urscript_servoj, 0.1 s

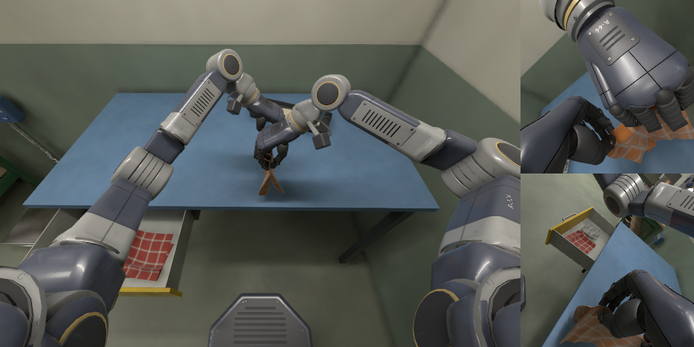R joints 34 84 -79 88 106 -70 -38, 466 -30 1043, 0 0 -100, 1 100 0, 1, tips 17 41 123, 22 57 126, 4 57 125, -13 52 122, -28 53 110. L joints 5 74 -46 53 78 -89 -52, 571 -30 1043, 0 0 -100, 1 100 0, 0, tips 17 -44 122, 21 -59 125, 4 -57 125, -12 -53 122, -28 -55 109. Torso joints 609. Base. Head 0 52. Camera 110 -1 1462, 61 0 -79, 0 -100 0
servoj([0.5874, 1.4701, -1.3835, 1.5433, 1.8436, -1.2275, -0.6591]) # right
rq_move(253) # right
set_thumb([0.017, 0.041, 0.123]) # right
set_index([0.022, 0.057, 0.126]) # right
set_middle([0.004, 0.057, 0.125]) # right
set_ring([-0.013, 0.052, 0.122]) # right
set_little([-0.028, 0.053, 0.110]) # right
servoj([0.0833, 1.2857, -0.8067, 0.9237, 1.3679, -1.5517, -0.9016]) # left
rq_move(255) # left
set_thumb([0.017, -0.044, 0.122]) # left
set_index([0.021, -0.059, 0.125]) # left
set_middle([0.004, -0.057, 0.125]) # left
set_ring([-0.012, -0.053, 0.122]) # left
set_little([-0.028, -0.055, 0.109]) # left
set_torso([0.609])
set_base([0.000, 0.000, 0.0000])
set_head([0.0002, 0.9082])

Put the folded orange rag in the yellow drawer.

servoj([0.5754, 1.4744, -1.3858, 1.5408, 1.8400, -1.2246, -0.6489]) # right
rq_move(255) # right
set_thumb([0.017, 0.056, 0.117]) # right
set_index([0.021, 0.046, 0.122]) # right
set_middle([0.005, 0.052, 0.123]) # right
servoj([0.0932, 1.2818, -0.8040, 0.9300, 1.3705, -1.5548, -0.9063]) # left
set_thumb([0.017, -0.054, 0.118]) # left
set_index([0.020, -0.048, 0.121]) # left
set_middle([0.004, -0.053, 0.123]) # left
set_little([-0.027, -0.055, 0.109]) # left
set_base([0.000, 0.016, -0.0004])
